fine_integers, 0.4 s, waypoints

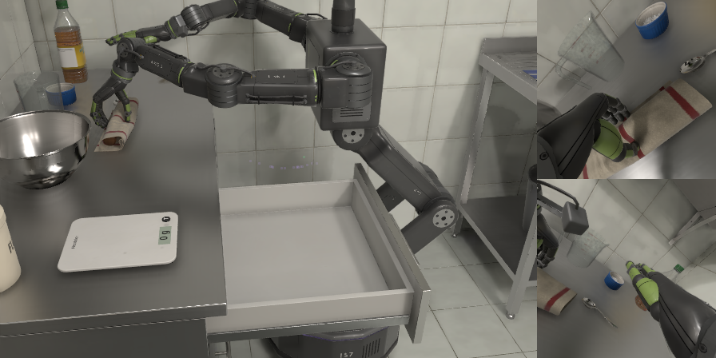R 618 -220 1034, 45 0 -89, 89 -1 45, 30, tips 56 104 74, 27 143 97, 4 153 102, -17 145 98, -40 122 85. L 673 -1 935, -13 3 -99, -99 10 13, 47, tips 15 -16 124, 21 -78 125, 4 -78 125, -13 -79 122, -28 -81 109. Base. Camera 379 1450 1572, -9 -86 -51, -99 10 -1
61836,-22008,103379,19726,19490,4643,2964,5552,10360,7443,2713,14321,9672,418,15327,10162,-1748,14466,9762,-3953,12244,8490,67317,-99,93542,20488,-22732,-1596,4743,1493,-1560,12425,2107,-7818,12521,430,-7788,12499,-1264,-7890,12179,-2758,-8129,10918,0,0,0

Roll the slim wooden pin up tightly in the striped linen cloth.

61841,-22034,103384,19732,19487,4651,2927,5626,10391,7447,2707,14279,9733,419,15272,10180,-1749,14436,9759,-3954,12211,8540,67290,-99,93317,20485,-22750,-1593,4803,1507,-1508,12419,2104,-7852,12522,428,-7801,12494,-1269,-7939,12177,-2754,-8112,10920,0,-2,-3
